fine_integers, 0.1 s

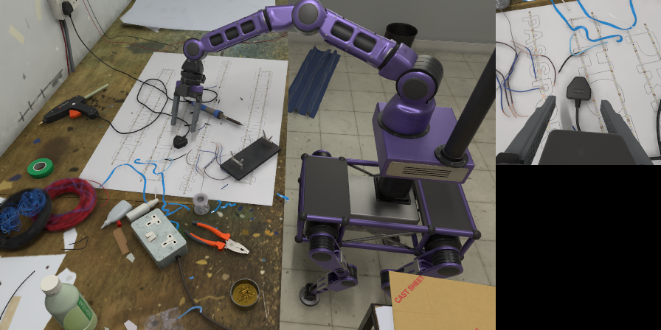R 718 49 63, 15 48 -86, 95 -32 -1, 65. Camera 379 970 860, 9 -69 -72, -99 -13 0
71759,4918,6288,-22453,-16163,-5997,6455

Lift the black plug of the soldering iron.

71917,5262,5592,-22514,-16226,-5952,6455
